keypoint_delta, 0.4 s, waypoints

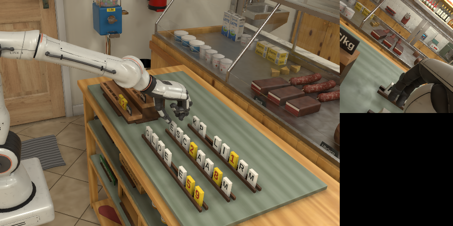R 59 683 1138, 21 97 10, 86 -24 45, 24, tips 21 44 177, 34 89 178, 9 90 178, -14 57 94, -30 55 85. Base. Camera 784, 3 51 86, 100 -6 0

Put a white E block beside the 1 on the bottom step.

R499525499507499504494502497t500505500i500494500m500494500r500500500l500500500
